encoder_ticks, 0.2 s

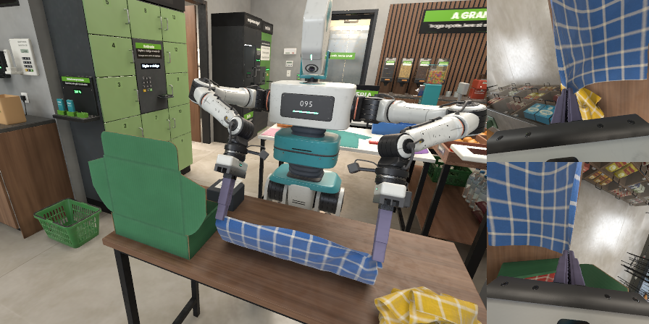R joints 102 24 -111 87 74 -62 158, 626 -111 142, 48 1 -87, 87 2 48, 2. L joints 99 51 -105 94 75 -63 139, 610 293 142, 45 1 -89, -89 -1 -45, 2. Torso joints 403. Base. Camera 1186 205 558, -85 -38 -36, -42 91 2
3211,2326,786,3039,2895,1343,3847,2,3171,2632,856,3115,2897,1333,3626,2,403,0,0,2048

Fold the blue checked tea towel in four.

3213,2330,785,3051,2890,1341,3856,1,3172,2639,854,3131,2886,1332,3638,2,403,0,0,2048
